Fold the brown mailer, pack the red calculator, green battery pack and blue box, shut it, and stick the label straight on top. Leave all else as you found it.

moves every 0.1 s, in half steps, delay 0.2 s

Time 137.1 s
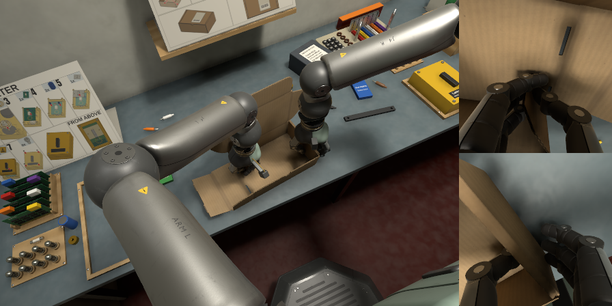C559 R544684356509600502600491498016t500482643i523516646m500515645r477519646e601575354 L492685347492599513416501445000t500504643i523506641m500489648r477499644e454582288

R499496503500506500500t500510495r500485495
Rt500511495r500483495
Ri500502500m500502500r500484494
Rt500504498i500507501m500508501r500490496
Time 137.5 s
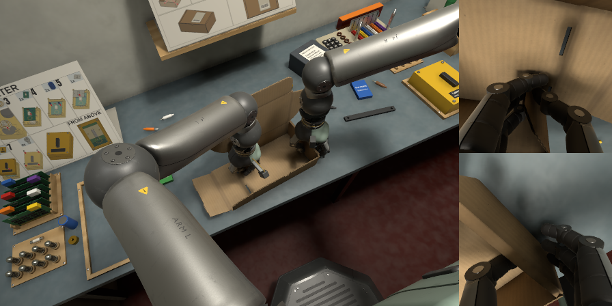C559 R544683356507600499599493488016t500481643i523516646m500515645r477522647e602576354 L492685347492599513416501445000t500504643i523506641m500489648r477499644e454582288

R499496503501506502500t500497499i500511501m500512501r500494496
R497496502500506504500t500491501i500512501m500513501r500498497
R497496502500504504500t500489501r500499497
R497496499500502504500t500488501r500500497
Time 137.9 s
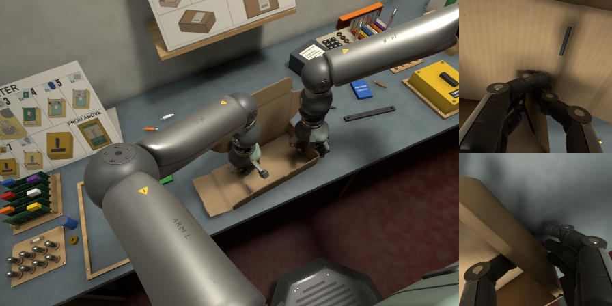C559 R544683356508600499599492488023t500480643i523522646m500521646r477523647e603576354 L492685347492599513416501445000t500504643i523506641m500489648r477499644e454582288

R497496499t500492501i500499500m500499500r500498498
R498496497501502502500t500491501i500502500m500502500r500501499
R499496494t500488501i500505500m500505500r500505500
R499496491500504500500t500486500i500508500m500508500r500509500
